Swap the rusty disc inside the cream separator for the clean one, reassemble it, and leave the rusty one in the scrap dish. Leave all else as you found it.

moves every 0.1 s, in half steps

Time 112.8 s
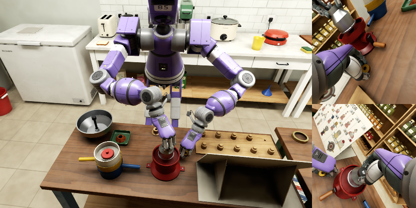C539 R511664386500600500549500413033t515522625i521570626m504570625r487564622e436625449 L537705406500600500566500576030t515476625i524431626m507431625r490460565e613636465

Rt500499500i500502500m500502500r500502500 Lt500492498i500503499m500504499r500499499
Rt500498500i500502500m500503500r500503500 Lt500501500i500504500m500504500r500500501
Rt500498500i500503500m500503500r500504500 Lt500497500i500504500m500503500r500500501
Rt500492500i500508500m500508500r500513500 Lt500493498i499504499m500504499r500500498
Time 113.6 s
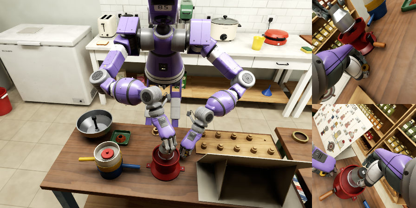C539 R511664386500600500549500413055t515512625i521582626m504581625r487582622e436625449 L537705406500600500566500576024t516471623i523433625m506432625r490460562e613636465

Rm500501500 Lm500507498r500500497
Lr500500497
hold
Lr500499497
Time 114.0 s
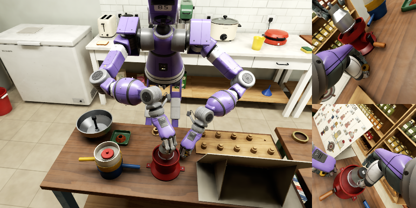C539 R511664386500600500549500413056t515511625i521582626m504582625r487582622e436625449 L537705406500600500566500575024t516472623i523433625m506433625r490460559e613636465

hold
hold
R500478500t500495500i500506500m500506500r500506500 L500476500t500488497r500499499
R496458500500502500500t500493500i500508500m500508500r500508500 L500448500
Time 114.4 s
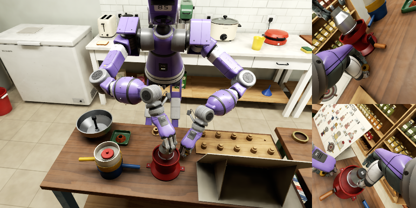C539 R511661386500600500549500413061t515509625i521585626m504585625r487585622e436624448 L537701406500600500566500576024t515472624i523433625m506433625r490458556e613635465

R470452500502506496500 L500420500
R438462502503512490500e447484517 L500404500
R414480499503518486500e430494532 L498394500
R402496498503520484500e427506545 L498392500
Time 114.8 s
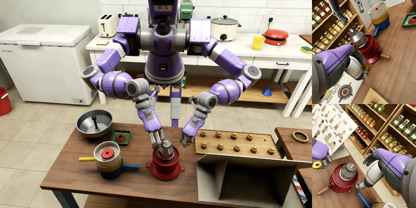C539 R496654386509600501539498408070t515504625i521590626m504590625r487590622e426621452 L537680406500600500566500576024t515472624i523433625m506433625r490458556e617627464

R398506500503520484500e429508550 L500394500
R398506500503520484500 L498396496500498500500
R396506500505520484500 L481404487500492500500e486470467
R398506500505520484500 L464422474502484500500e465482450
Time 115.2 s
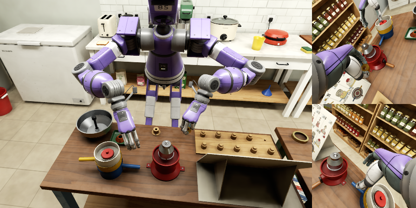C539 R474656387521598502524496403071t515504625i521590626m504590625r487590622e411622464 L535658404500600500562500578024t515472624i523433625m506433625r490458556e617620459

R398506498505520484500 L448452461502476500500e444500439
R398506498503520486500 L437478454500472500500e430510436
R394506500503522484500 L433490452500470500500
R396506500505522484500 L435494452498468500500
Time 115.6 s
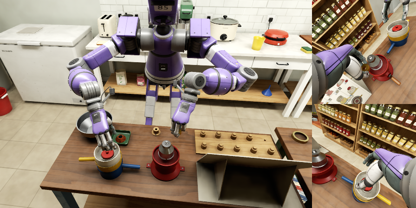C539 R452657386534594500508497400071t515504625i521590626m504590625r487590622e400622476 L521653394500600501544499590024t515472624i523433625m506433625r490458556e603621446

R398506500505520484500 L437498454498470500500
R400510500503520484500 L441502457498474500500
R412524501503522484500 L460516472500482500500
R428540502503522484500 L481526487500492500500
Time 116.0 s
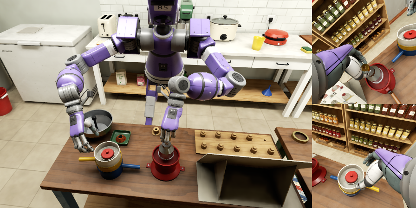C539 R432661386545589496491500400071t515504625i521590626m504590625r487590622e395621485 L511655387500600501528499596024t515472624i523433625m506433625r490458556e587623438

R460544500503518488500 L496520496
R484538501504512492500 L502506498498500500500
R496524500e500502502
L500500500
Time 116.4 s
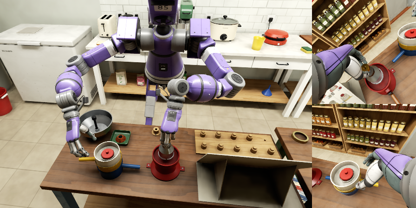C539 R428667386550587494484503401071t515504625i521590626m504590625r487590622e395623487 L510657386500600500528500596024t515472624i523433625m506433625r490458556e586624438

R500500500
hold
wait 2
L500500504
L502500508t499489498r500499499
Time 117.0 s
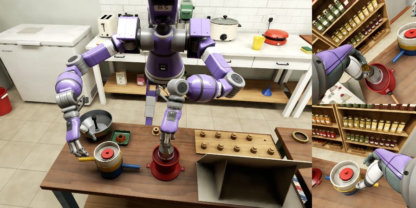C539 R428667386549587494484503401071t515504625i521590626m504590625r487590622e395623487 L510657386500600500528500596024t515472624i523433625m506433625r490458556e586624438

L502504506
L500508502
L498510500
L500510500t501488497i500505499
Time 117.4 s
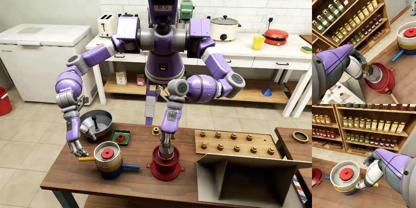C539 R428667386549587494484503401071t515504625i521590626m504590625r487590622e395623487 L511658387500600500528500596024t514472624i523434625m506433625r490457555e587625439

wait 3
Lt501494499i499503500m500504499
Lt500501500i499500500m500501500
Li500499500m500499500
Lt500502500i500499500m500499500
Lt500502500i500498500m500498500
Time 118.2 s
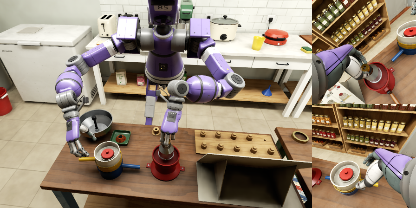C539 R428667386549587494484503401071t515504625i521590626m504590625r487590622e395623487 L511659387500600500528500596028t514473624i524431626m506430626r490457555e587625439

Lt500503500i500497500m500498500
Lt500509500i500491499m500491499r500502504
Lt501514500i500486499m500487499r500503506
Lt501513500i500489500m500490500r500503507
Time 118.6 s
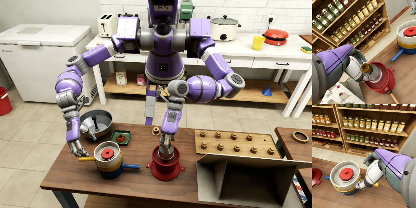C539 R428667386549587494484503401071t515504625i521590626m504590625r487590622e395623487 L511659387500600500528500596044t514481624i524423625m506422625r490459559e587625439

Lr500501506
Lr500500505
hold
hold
hold
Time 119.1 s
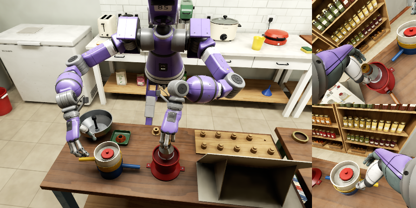C539 R428667386549587494484503401071t515504625i521590626m504590625r487590622e395623487 L511659387500600500528500596058t515489624i524417625m506417625r490460566e587625439

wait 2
L498500494
L497502486
L497504482
L497502482
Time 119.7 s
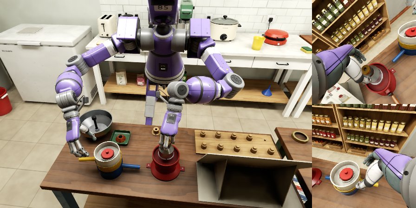C539 R428667386549587494484503401071t515504625i521590626m504590625r487590622e395623487 L510659385500600500528500596058t515489624i524417625m506417625r490460566e586625438

L495500484
L495500484
L501500482
L513500477
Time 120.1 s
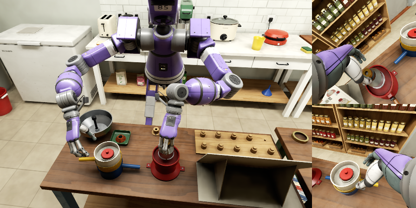C539 R428667387549587494484503401071t515504625i521590626m504590625r487590622e395623487 L509659382500600500528500596061t515493624i524417625m506417625r490460566e584625437

L516500471t499494500e504488498
L510500463t498491500
L496502464t499487500
L478502469t502486501
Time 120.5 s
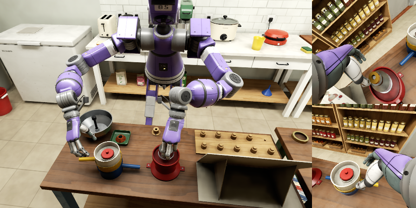C539 R428667386549587494484503401071t515504625i521590626m504590625r487590622e395623487 L512659375500600500528500596062t511494624i524417625m506417625r490460566e583623437

L469500482t505489501
L466500498t506493500
L473500514t502501500
L481500525t500505500
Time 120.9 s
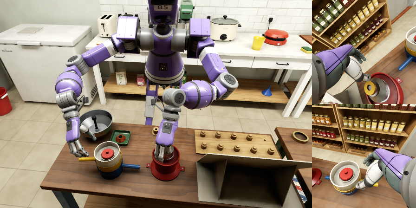C539 R428667386549587494484503401071t515504625i521590626m504590625r487590622e395623487 L505659374500600500528500596051t516483624i524417625m506417625r490460566e577623435

L494502530t499506500
L508502534t499508500
L522502531t498510500
L533504520t495512500
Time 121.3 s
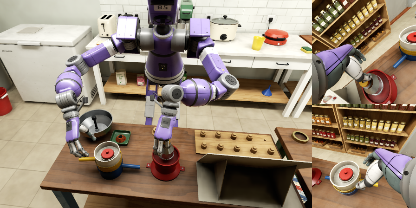C539 R428667386550587494484503401071t515504625i521590626m504590625r487590622e395623487 L505659380499600500528500596052t520484624i524417625m506417625r490460566e580624436

L538504504t493511500
L535502486t491507500
L524500472t491500500
L510500463t493495500e496488492
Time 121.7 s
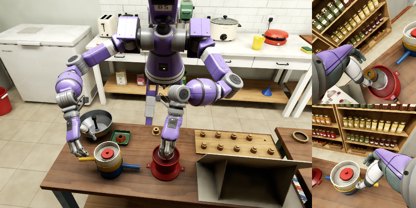C539 R428667387549587494484503401071t515504625i521590626m504590625r487590622e395623487 L511660379500600500528500596067t513499624i524417625m506417625r490460566e584624438

L496500464t497493500
L480500471t501491500
L471500484t503493500
L468500498t506494500
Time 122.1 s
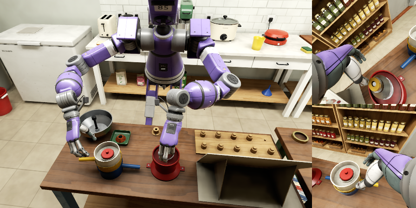C539 R428667386549587494484503401071t515504625i521590626m504590625r487590622e395623487 L508660372500600500528500596058t508490624i524417625m506417625r490460566e579623435

L471502514t507497500
L480502527t507500501
L492502535500498500500t508503501
L506504538t506507501
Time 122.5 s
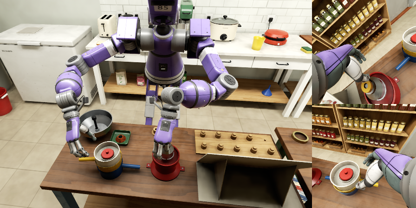C539 R428667386549587494484503401071t515504625i521590626m504590625r487590622e395623487 L504659376500600500528500596049t514481624i524417625m506417625r490460566e577624435

L520504533t503510501
L531504520t498512501
L536504502t495510500
L535504486t492507500
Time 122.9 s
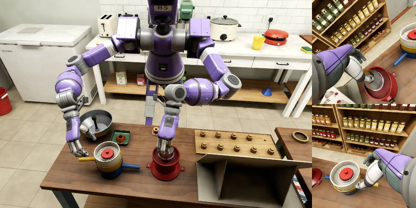C539 R428667387550587494484503401071t515504625i521590626m504590625r487590622e395623487 L507660381499600500527500596059t524490625i524417625m506417625r490460566e583625437

L524502474t490501499
L512500465t490495500e496488494
L498500464t492490500e485486491
L482500469t498488500
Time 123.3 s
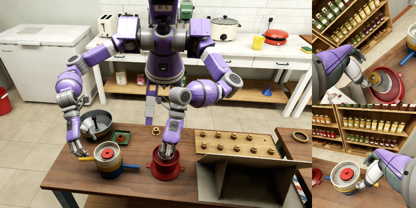C539 R428667386549587494484503401071t515504625i521590626m504590625r487590622e395623487 L512660375500600500527500596067t509499624i524417625m506417625r490460566e583623437

L471500482t502488500
L466500496t506490501
L469502514t507495501
L480502527t506498501
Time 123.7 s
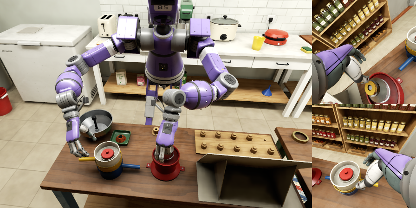C539 R428667386549587494484503401071t515504625i521590626m504590625r487590622e395623487 L505660373500600500527500596052t511484624i524417625m506417625r490460566e577623435

L494502534t506502500
L508502534t504505500
L520502529t502509500
L531504520t498513501
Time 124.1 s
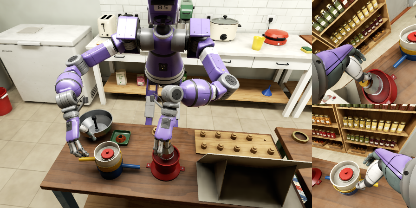C539 R428667386550587494484503401071t515504625i521590626m504590625r487590622e395623487 L505660380500600500527500596049t522480624i524417625m506417625r490460566e580624436

L536502502t494513501
L537502486t490510500
L528502472t488503500
L514502463t489496500
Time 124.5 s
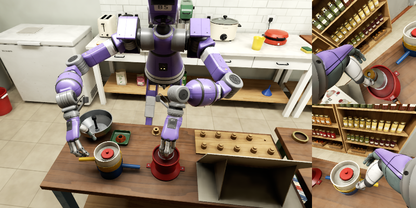C539 R428667387549587494484503401071t515504625i521590626m504590625r487590622e395623487 L511660379500600500527500596068t517500624i524417625m506417625r490460566e584625438

L496500462t493492500
L480500469t498489500
L471498482t503489500
L468498496t506490501e475492489
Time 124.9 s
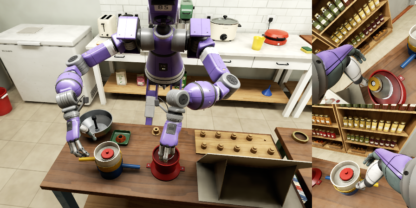C539 R428667386549587494484503401071t515504625i521590626m504590625r487590622e395623487 L509661373500600500527500596060t506492623i524417625m506417625r490460566e579624436

L471500512t508493501
L477502525t509497501
L490502535t509502501
L506502538t507506501
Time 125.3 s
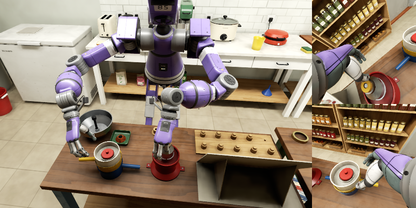C539 R428667386549587494484503401071t515504625i521590626m504590625r487590622e395623487 L504660376500600500528500596048t513480624i524417625m506417625r490460566e577624435

L520504531t504510501
L531504518t499512500
L536502502t496511500
L535502486t492509500
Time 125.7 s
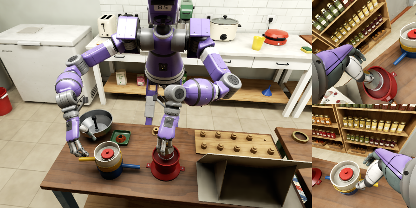C539 R428667387550587494484503401071t515504625i521590626m504590625r487590622e395623487 L507661381500600500527500596056t524488624i524417625m506417625r490460566e583625437

L526502472t489503500
L514500463t488496500
L498500462t491490500
L482500467t497488500
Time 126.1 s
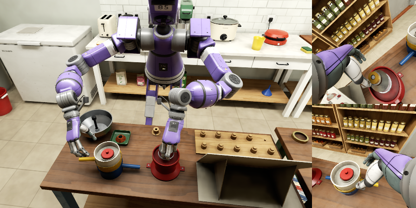C539 R428667387549587494484503401071t515504625i521590626m504590625r487590622e395623487 L511661375500600500527500596067t509499624i524417625m506417625r490460566e582624437

L471498482t502488500
L466498496t505490500
L471500512t508494501
L480500527t508498501
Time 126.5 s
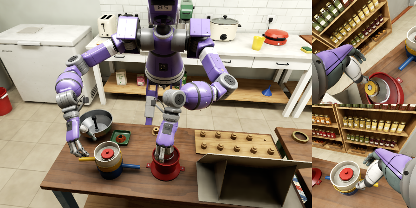C539 R428667386549587494484503401071t515504625i521590626m504590625r487590622e395623487 L505661374500600500528500596053t511484623i524417625m506417625r490460566e577624435

L492500533t506501501e508500502
L506502534t505506501
L514502527t503509501
Lt499512501
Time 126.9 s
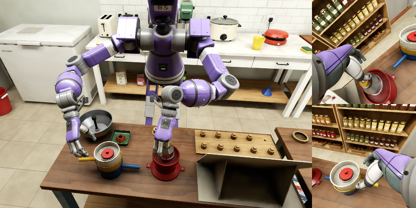C539 R428667386550587494484503401071t515504625i521590626m504590625r487590622e395623487 L505660380500600500527500596049t521481624i524417625m506417625r490460566e579624436

L506502504t496512500
Lt494510500
L504500500t494507499
L512500499t494504499
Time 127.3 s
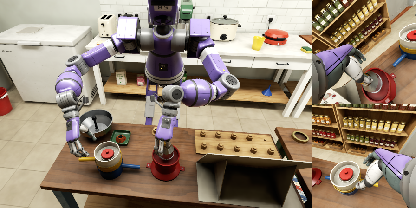C539 R428667386550587494484503401071t515504625i521590626m504590625r487590622e395623487 L505661381500600500527500596061t519493625i524417625m506417625r490460566e580625436

L524500503t494501499
L530500498t494498500
L529500486t495496500
L520500473t495494500
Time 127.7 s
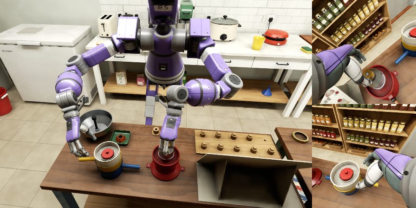C539 R428667387549587494484503401071t515504625i521590626m504590625r487590622e395623487 L510661380500600500527500596066t514497624i524417625m506417625r490460566e584625438

L510498463t497491500
L494498466t500491501
L478500473t503491501
L471500484t504494501
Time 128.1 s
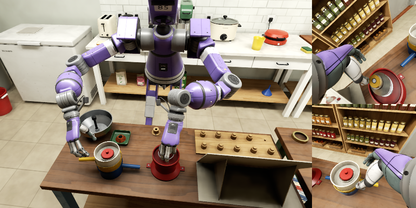C539 R428667386549587494484503401071t515504625i521590626m504590625r487590622e395623487 L511661374500600500527500596058t509490624i524417625m506417625r490460566e581624436

L468500498t506497500
L473500514t506500500
L481500525t503503500
L494502532t501505500e510500503
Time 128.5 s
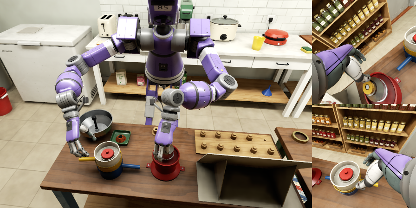C539 R428667386549587494484503401071t515504625i521590626m504590625r487590622e395623487 L504660375500600500527500596051t516483624i524417625m506417625r490460566e577624435

L508502534t500507500
L522500529t498509500
L533502518t495511500
L533502514t492512500
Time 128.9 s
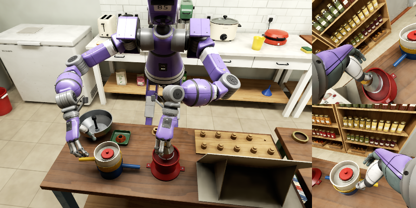C539 R428667386550587494484503401071t515504625i521590626m504590625r487590622e395623487 L506660381499600500527501596049t523481624i524417625m506417625r490460566e581625437

L527502518t488513500
L519500521t487508499
L507498522t497500500
L503498516t502496500
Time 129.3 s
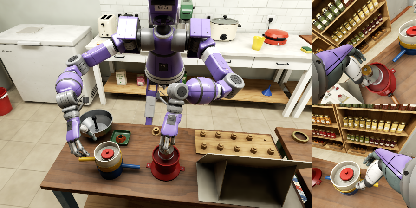C539 R428667386549587494484503401071t515504625i521590626m504590625r487590622e395623487 L510661385500600500527500596064t511495624i524417625m506417625r490460566e586625439

Lt503494501
hold
Lt501498500
hold
